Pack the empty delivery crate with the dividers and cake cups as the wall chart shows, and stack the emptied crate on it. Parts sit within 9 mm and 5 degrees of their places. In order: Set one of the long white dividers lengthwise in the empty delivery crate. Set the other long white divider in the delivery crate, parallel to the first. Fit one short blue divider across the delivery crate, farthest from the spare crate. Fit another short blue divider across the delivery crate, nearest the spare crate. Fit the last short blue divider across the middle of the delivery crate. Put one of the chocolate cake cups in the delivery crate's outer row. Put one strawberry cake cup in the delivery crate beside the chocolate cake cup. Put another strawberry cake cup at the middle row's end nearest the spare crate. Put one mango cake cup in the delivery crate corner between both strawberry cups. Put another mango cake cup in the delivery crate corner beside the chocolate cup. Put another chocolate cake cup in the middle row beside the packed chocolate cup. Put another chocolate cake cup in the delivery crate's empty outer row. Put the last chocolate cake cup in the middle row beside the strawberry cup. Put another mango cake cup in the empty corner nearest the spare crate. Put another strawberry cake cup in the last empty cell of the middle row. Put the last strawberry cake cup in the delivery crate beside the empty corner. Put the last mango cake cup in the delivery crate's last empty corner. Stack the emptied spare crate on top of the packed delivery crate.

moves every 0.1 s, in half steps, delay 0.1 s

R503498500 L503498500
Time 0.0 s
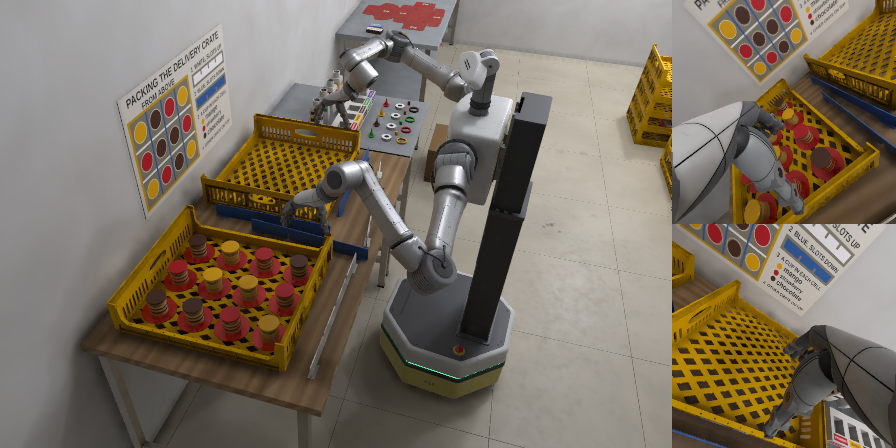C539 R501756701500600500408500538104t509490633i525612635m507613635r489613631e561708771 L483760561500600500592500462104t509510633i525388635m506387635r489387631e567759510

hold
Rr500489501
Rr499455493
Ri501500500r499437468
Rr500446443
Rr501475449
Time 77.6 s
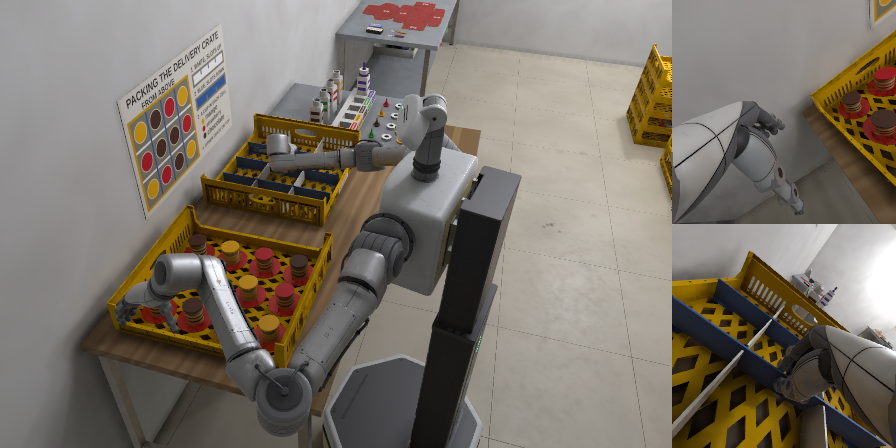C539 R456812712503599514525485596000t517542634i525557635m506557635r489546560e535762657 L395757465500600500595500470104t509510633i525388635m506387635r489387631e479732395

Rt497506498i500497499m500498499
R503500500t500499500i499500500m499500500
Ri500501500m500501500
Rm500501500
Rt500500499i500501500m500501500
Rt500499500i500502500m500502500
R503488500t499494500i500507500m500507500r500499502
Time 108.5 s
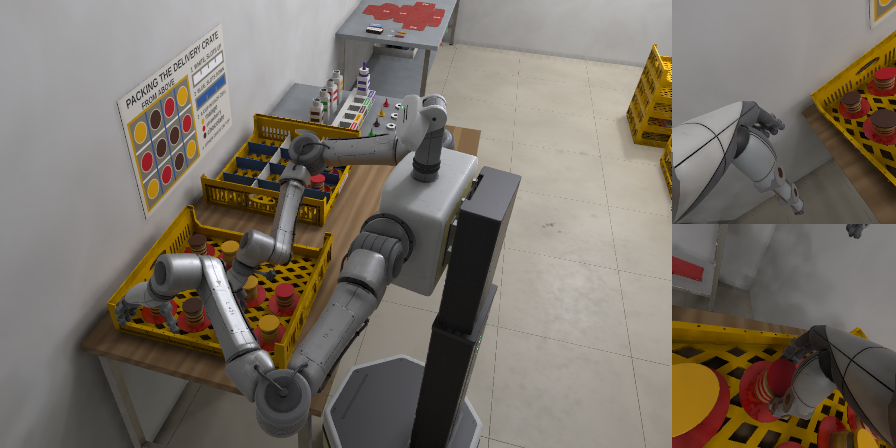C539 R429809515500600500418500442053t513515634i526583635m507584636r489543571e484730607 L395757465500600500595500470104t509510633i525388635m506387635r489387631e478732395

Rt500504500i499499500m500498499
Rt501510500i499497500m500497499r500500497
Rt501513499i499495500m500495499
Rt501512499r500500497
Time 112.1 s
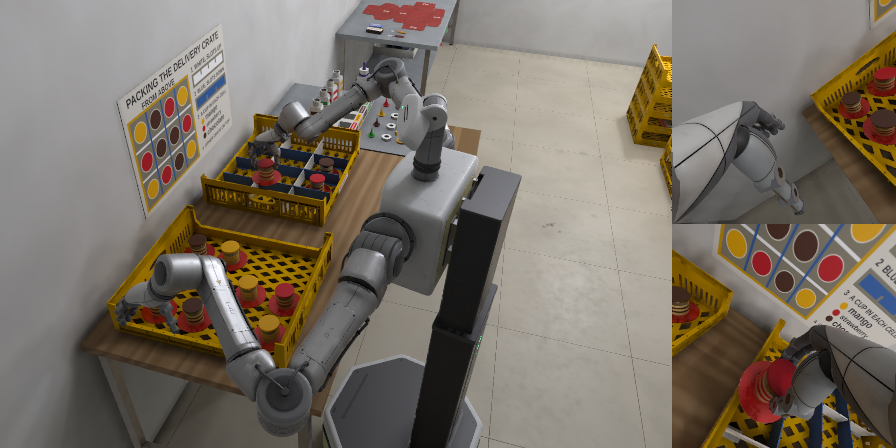C539 R443777665500600499406501533051t513516634i526583636m507583636r489547560e550700677 L396757465500600500595500470104t509510633i525388635m506387635r489387631e479732395

R507576529501506502500e487546501
R504566507
R503544500
R502522499
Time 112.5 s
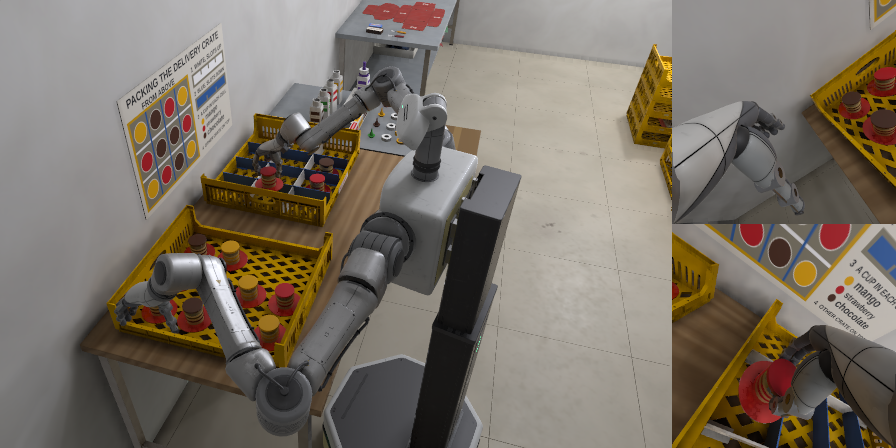C539 R443791669500600500406500535051t513516634i526583636m507583636r489547560e549708677 L395757465500600500595500470104t509510633i525388635m506387635r489387631e479732395

hold
hold
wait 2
R504514499
R504534499
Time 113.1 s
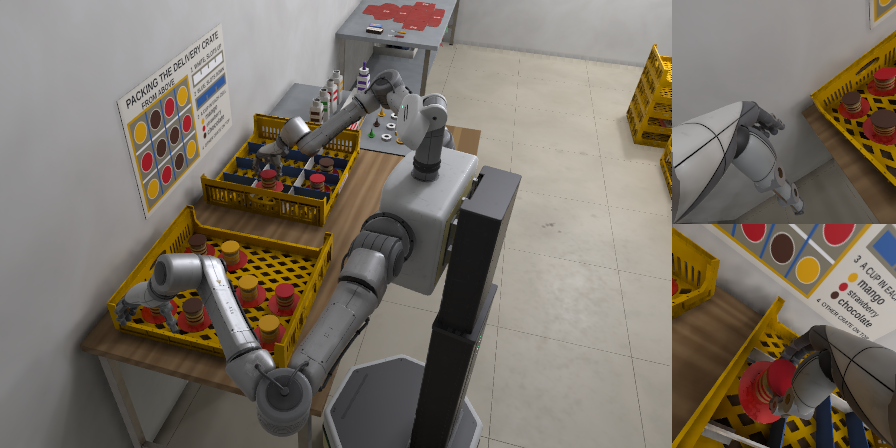C539 R443792669500600500407500535051t513516634i526583636m507583636r489547560e549710677 L396757465500600500595500470104t509510633i525388635m506387635r489387631e479732395

R503554500
R503564500
R503558500500500500500
R503540500
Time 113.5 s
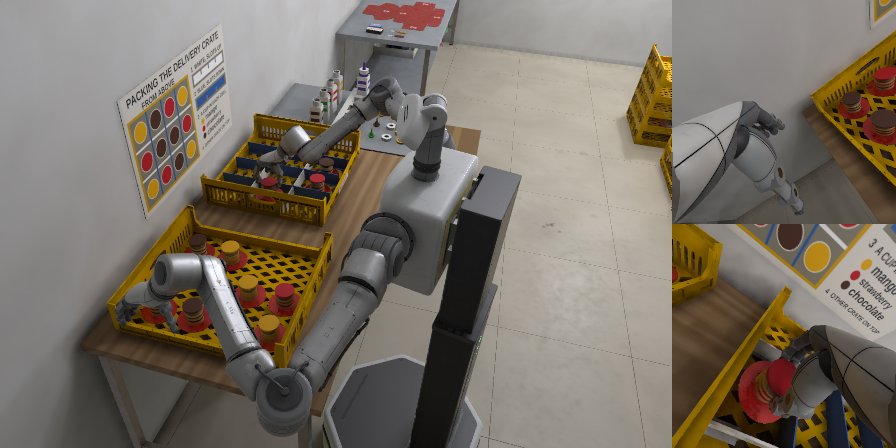C539 R443805669500600500406500535051t513516634i526583636m507583636r489547560e547719676 L395757465500600500595500470104t509510633i525388635m506387635r489387631e479732395

R503518500
hold
hold
hold
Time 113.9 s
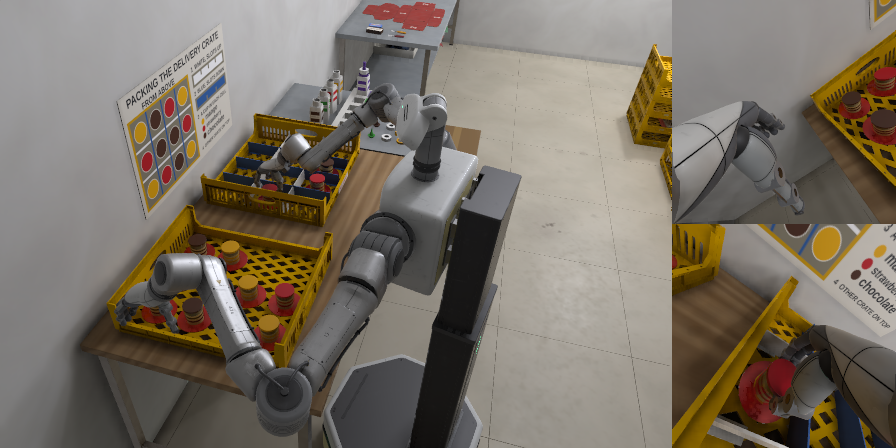C539 R444808669500600500406500535051t513516634i526583636m507583636r489547560e547721676 L396757465500600500595500470104t509510633i525388635m506387635r489387631e479732395

Rt501509499i499495499m499495498
R503500500t500503500i500498500m500498500
Rt500499500i500501500m500501500
hold
Ri500501500m500501500
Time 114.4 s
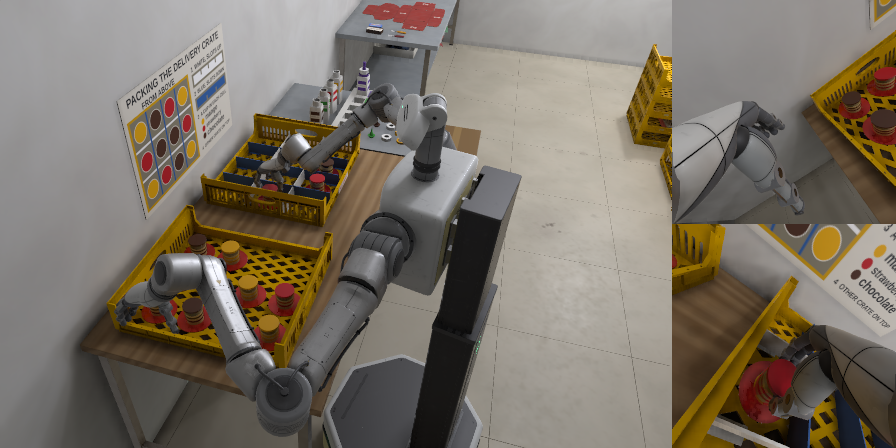C539 R444809669500600500406500535054t513514634i526584636m507584636r489547560e547721676 L396757465500600500595500470104t509510633i525388635m506387635r489387631e479732395

R503496500t500499500i500501500m500501500
R502482499t500497500i500503500m500503500e494482500
R502464499t499494500i500507500m500508500r500498503
R502440496t499492500i500510500m500510500r500497507
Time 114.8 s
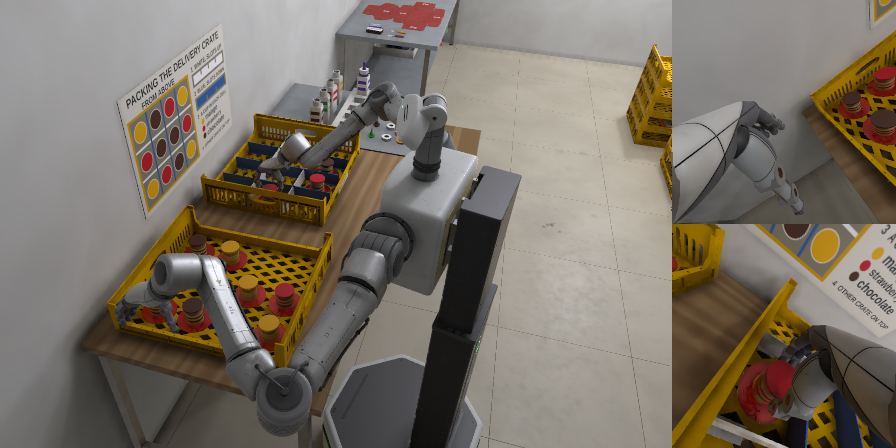C539 R443806669500600500406500535057t512512634i526586636m507586636r489547560e547719676 L395757465500600500595500470104t509510633i525388635m506387635r489387631e479732395

R504422489500498500500t498491500i499511500m500511500r500497507
R506414465500496500500t499494500r500498507
R508422437500492500500
R508446413502488499500r500500503e488466495
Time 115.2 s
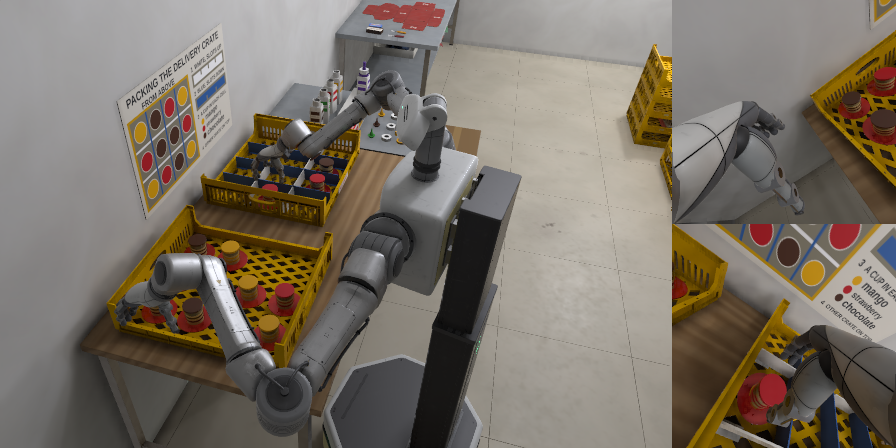C539 R444789661499600500405500533079t511503634i525598636m507598636r489543569e550708677 L396757465500600500595500470104t509510633i525388635m506387635r489387631e479732395

R508470400500484497500i500501500e478480493
R510490393499480498500r500500501e475494493
R511502392499476498500r500500501
R511508392500474500500t500501500
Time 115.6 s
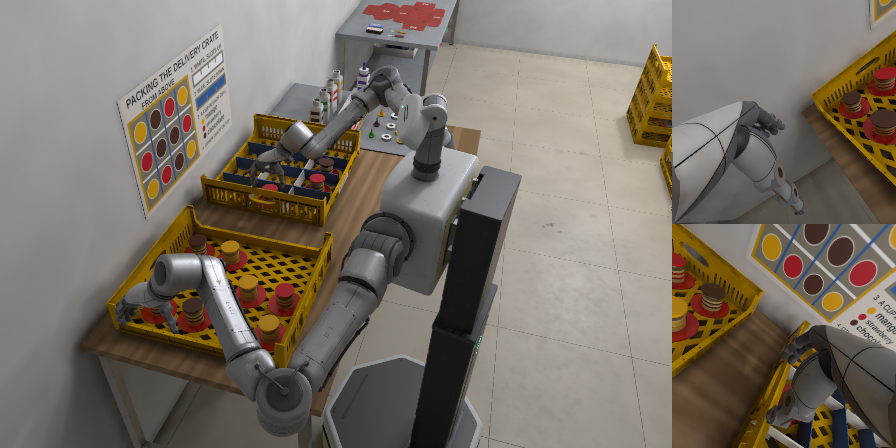C539 R446785639500600501402500519080t511503634i525599636m507598636r489543571e545706676 L395757465500600500595500470104t509510633i525388635m506387635r489387631e478732395

R511510392498474501500
R511510392497476500500
R511508392499474498500e453514483
R512510393500474500500e449512478
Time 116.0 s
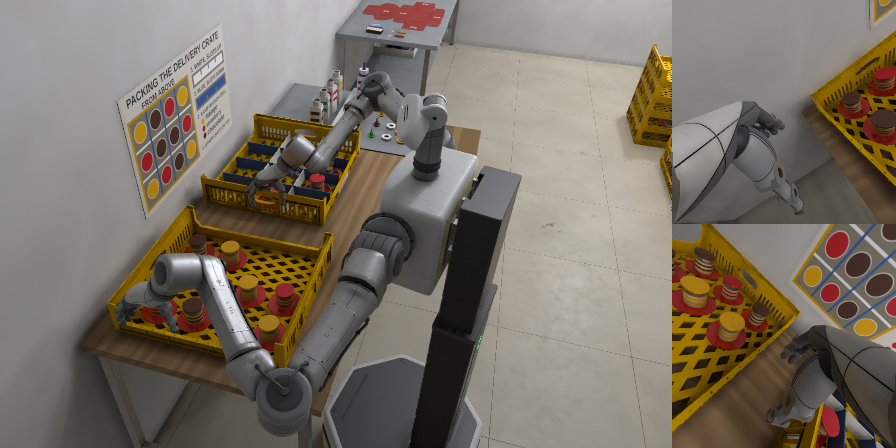C539 R448788616501600501400501500079t511503634i525599636m507598636r489543571e537710673 L396757465500600500595500470104t509510633i525388635m506387635r489387631e478732395

R512510393498474501500
R512510393497474500500
R512508393499474498500
R511508392500474500500e436516461
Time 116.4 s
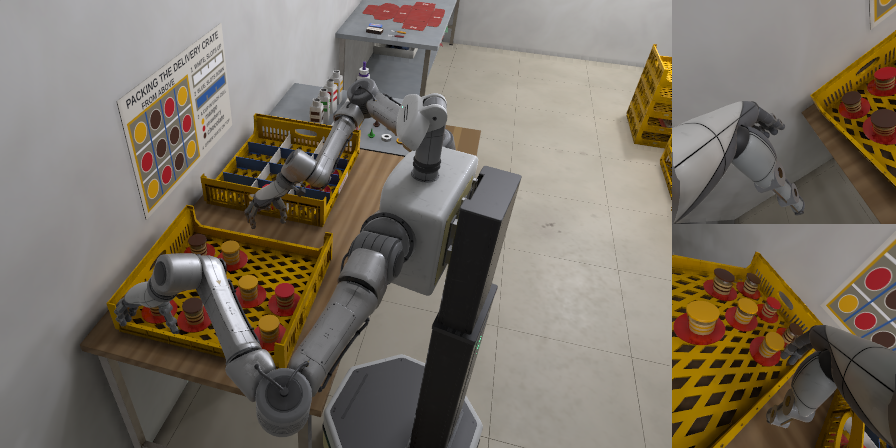C539 R450790592501600500402501481079t511503634i525599636m507598636r489543571e525714667 L396757465500600500595500470104t509510633i525388635m506387635r489387631e478732395

R511508392498474501500e439520458
R511510392498474501500e436518452
R511508392498474501500e437520446
R512510393499476498500e437522441
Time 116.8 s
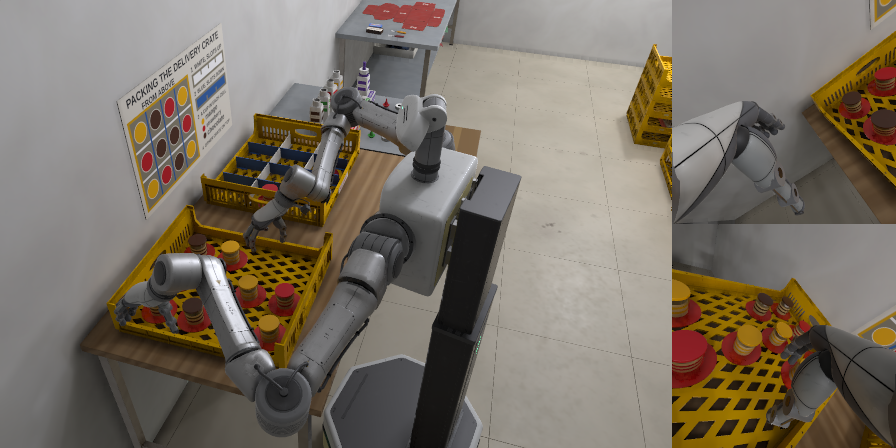C539 R452793569500600501407500462079t511503634i525599636m507598636r489543571e512718657 L396757465500600500595500470104t509510633i525388635m506387635r489387631e478732395

R511506394500476500500e439518437
R512510393498474501500e440516432
R512510393498474501500
R511508394500476500500
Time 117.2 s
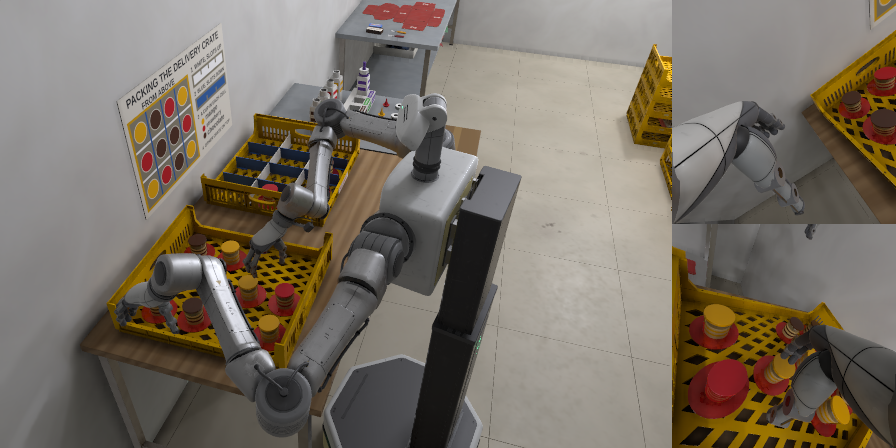C539 R454794548500600501415500447079t511503634i525599636m507598636r489543571e502721646 L395757465500600500595500470104t509510633i525388635m506387635r489387631e478732395

R512508393499478498500
R512508393498480501500
R512508393498484501500e459516417
R511506400498490501500e463512415
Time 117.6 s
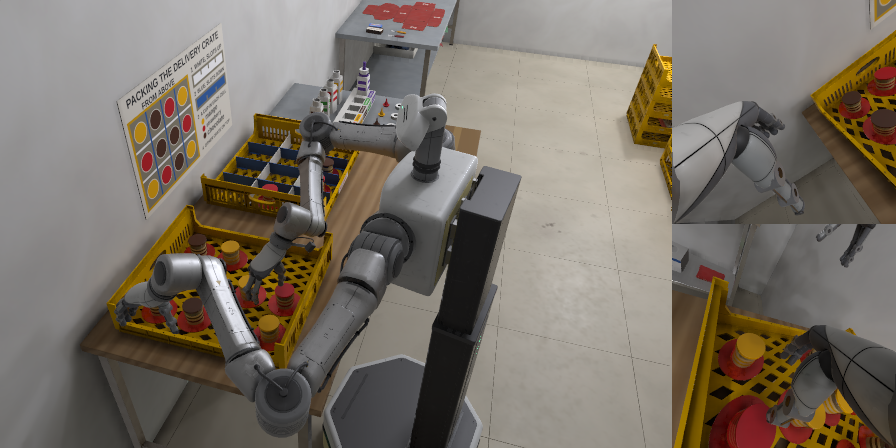C539 R456797522500600501425501434079t511503634i525599636m507598636r489543571e488725624 L395757465500600500595500470104t509510633i525388635m506387635r489387631e478732395

R510506414498494501500e471512422
R508504437498496501500e482514444
R507502459
R504500480
